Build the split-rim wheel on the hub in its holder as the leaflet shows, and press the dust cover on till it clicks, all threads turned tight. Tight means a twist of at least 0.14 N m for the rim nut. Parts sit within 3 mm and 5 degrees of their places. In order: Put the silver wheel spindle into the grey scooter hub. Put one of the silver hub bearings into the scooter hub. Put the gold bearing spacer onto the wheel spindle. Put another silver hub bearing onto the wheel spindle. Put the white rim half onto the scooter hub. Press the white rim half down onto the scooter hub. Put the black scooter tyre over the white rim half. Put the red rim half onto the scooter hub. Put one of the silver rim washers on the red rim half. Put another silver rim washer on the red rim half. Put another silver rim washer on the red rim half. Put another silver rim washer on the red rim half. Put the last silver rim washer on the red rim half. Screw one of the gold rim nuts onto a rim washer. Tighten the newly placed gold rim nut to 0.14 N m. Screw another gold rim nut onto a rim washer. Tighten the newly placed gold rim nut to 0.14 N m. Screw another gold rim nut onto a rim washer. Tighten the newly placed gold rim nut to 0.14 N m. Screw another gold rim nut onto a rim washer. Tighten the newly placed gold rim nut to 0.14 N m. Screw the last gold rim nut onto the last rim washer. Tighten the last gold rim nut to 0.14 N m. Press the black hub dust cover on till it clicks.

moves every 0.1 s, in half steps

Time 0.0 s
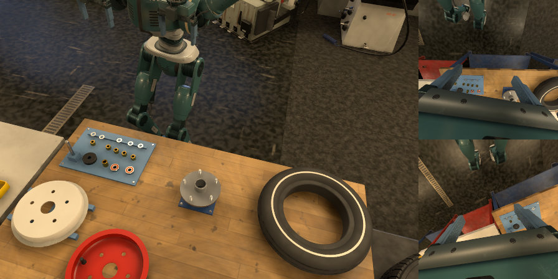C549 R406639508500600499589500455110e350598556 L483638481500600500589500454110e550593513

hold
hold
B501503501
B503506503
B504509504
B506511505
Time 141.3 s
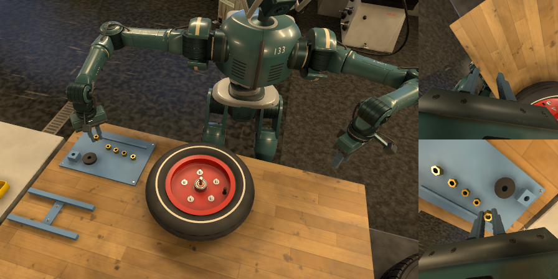C549 R409708425500600499418500443016e420647500 L612679383500600500416500445039e672636429

R591450451500404500500
R601456445500400500500
R603460444500402500500
R605462443500398500500
R603466444502400499500
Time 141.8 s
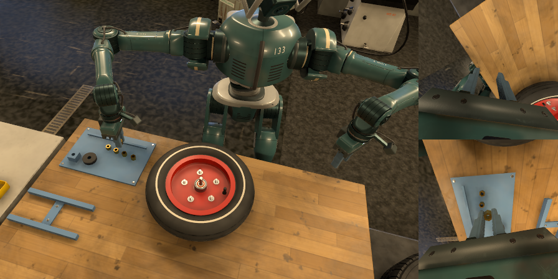C549 R434697411500600500489500401016e419643485 L612679383500600500416500445039e672636429

R605470443499400498500e508468414 Le498500501
R605476443499400498500
R604480441500400500500
R607490443500402500500
R610494439499400498500
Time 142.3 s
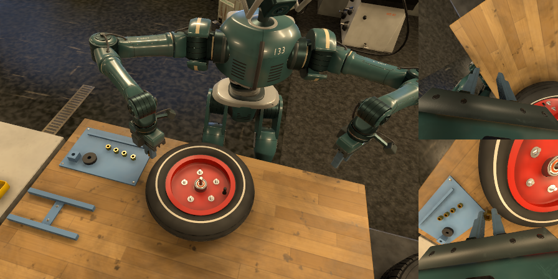C549 R463691396499600500574501433016e424635460 L612679383500600500416500445039e672636429

R607502443499400498500e547482405
R600512447499398498500e551486412
R587522452499400498500e551500422
R567536461499408498500e542510440
R546546473497422499500e530518459
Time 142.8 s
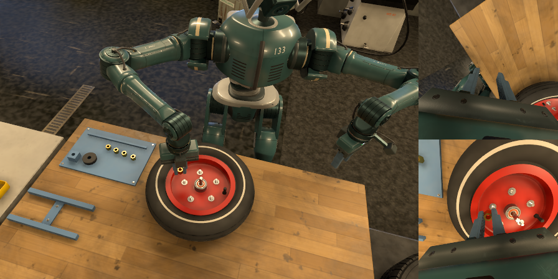C549 R488696382500600501598500519016e437633437 L613679383500600500416500445039e672636429

R525544487497442499500e517520477
R511534494498462501500e506514492
R501518497500480500500e501508497
Re500500500
R498500501
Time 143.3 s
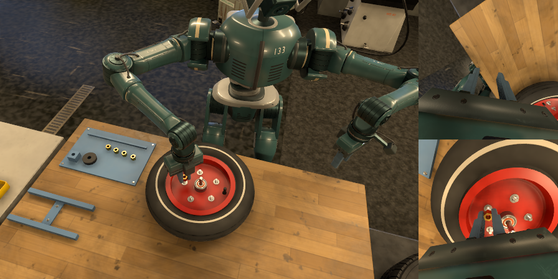C549 R491703380500600500587500549016e440636433 L612679383500600500416500445039e672636429

hold
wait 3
R501510502
R499520504
R499522503
R500516500
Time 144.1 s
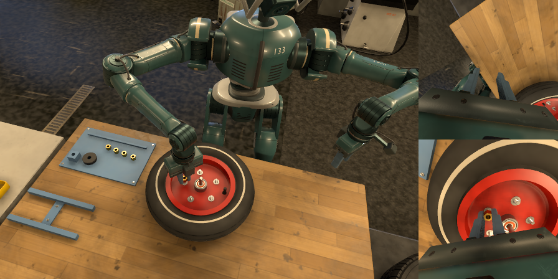C549 R491706381500600500587500549016e440637434 L612679383500600500416500445039e672636429

R500510500
hold
hold
R500504500500546500506
R500502500500594500500
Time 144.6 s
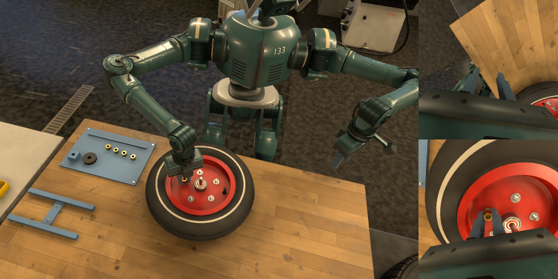C549 R491707380500600500596500528016e440638433 L612679383500600500416500445039e672636429

R500502500500612500500
R500502500500614500500e500498500
R500502500500612500500
R500502500500614500500
R500502500500612500500e502492499
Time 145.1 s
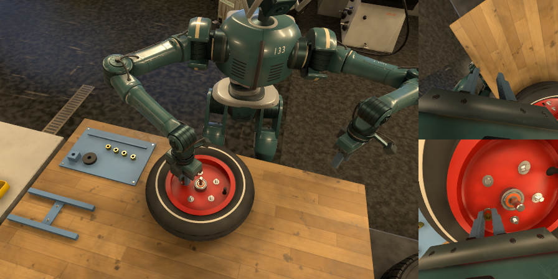C549 R491707380500600500572500430016e439638434 L612679383500600500416500445039e672636429

R500502500502612499500
R500502500502612499500
R500502500503612501500
R500502500501614502500
R500502500501614502500
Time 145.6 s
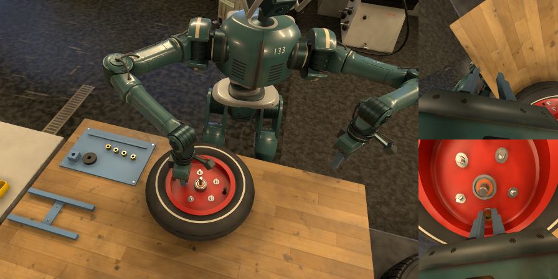C549 R491707380500600500476500403016e440637433 L612679383500600500416500445039e672636429

R500502500502612499500e502492499
R500502500502612499500
R500502500501612502500
R500502500501612502500
R500502500502612499500
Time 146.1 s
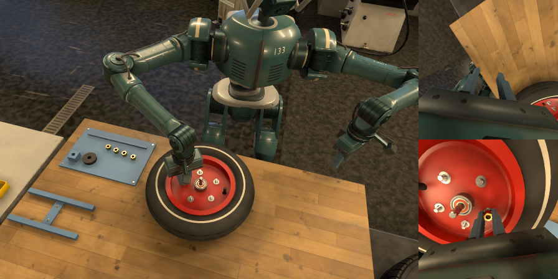C549 R491707380500600500407500463016e440636433 L612679383500600500416500445039e672636429

R500500500502612499500e502492499
R501500502502614499500
R501500502500612500500
R500500500503612501500
R500500500503612501500
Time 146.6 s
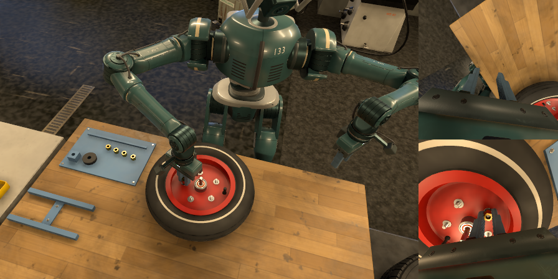C549 R491707380500600500428500569016e440635433 L612679383500600500416500445039e672636429

R500500500500614500500
R500500500500612500500e502492499
R500500500501612502500
R500500500501604502500
R500500500502566499500
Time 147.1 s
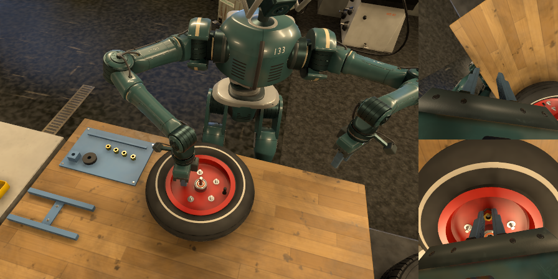C549 R491707380500600500512500599016e441634433 L612679383500600500416500445039e672636429

hold
R500500500500504500500
hold
hold
R500500500500452500510
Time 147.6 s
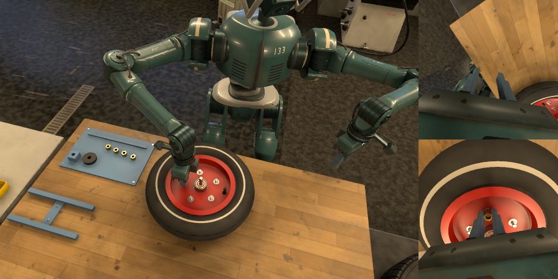C549 R491708380500600500522500597016e440634433 L612679383500600500416500445039e672636429

R500500500500402500508e500500500
R500500500500382500500
R502498499499384498500
R500500500499384498500
R500500500498384501500e500500500
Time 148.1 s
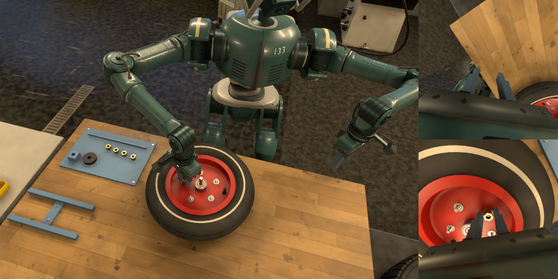C549 R491707380500600500423500564024e440635433 L612679383500600500416500445039e672636429

R500500500498382501500
R502498499499382498500
R500500500499382498500
R500500500500382500500e500500500
R500500500500382500500
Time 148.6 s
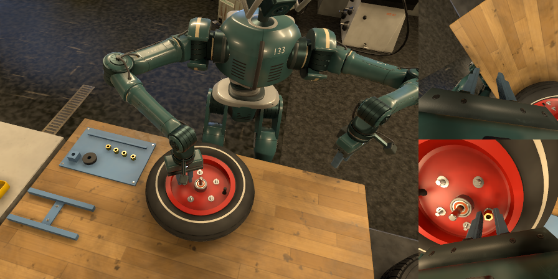C549 R491707380500600500408500460024e440636433 L612679383500600500416500445039e672636429

R500498500500382500500
R498500501499382498500
R500500500499382498500e500500500
R500500500497384499500
R500498500498382501500
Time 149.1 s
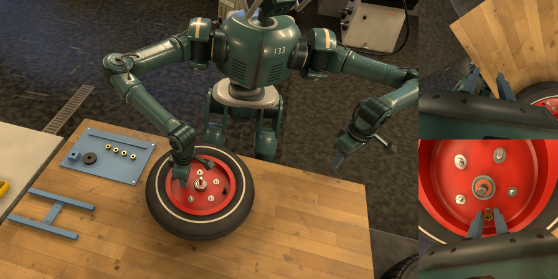C549 R491707381500600500493500400024e440637433 L612679383500600500416500445039e672636429

R500500500500384500500
R499500498500382500500e503500497
R500500500500384500500
R500498500500384500500
R500500500500382500500
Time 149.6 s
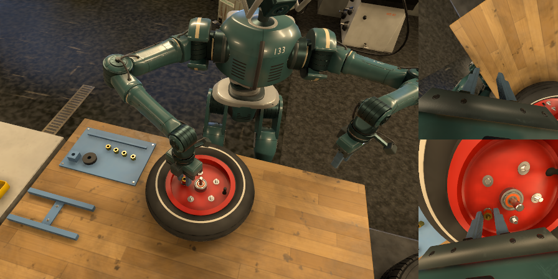C549 R491707380500600500579500439024e440638433 L612679383500600500416500445039e672636429

R500500500499384498500e500500500
R500500500499382498500
R500498500500398500489
R500500500501480502500
R500500500500566500500
